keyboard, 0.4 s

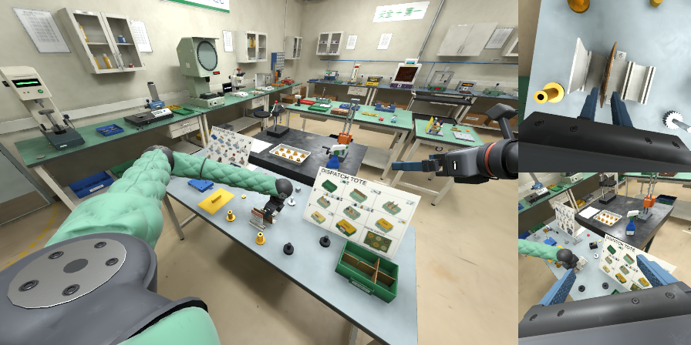R 401 232 375, -19 54 82, 97 -4 25, 110. L 46 681 606, -26 95 18, 58 0 81, 24. Base. Camera 758, 0 57 82, 100 0 0

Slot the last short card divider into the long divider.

L> a6 f23 w5
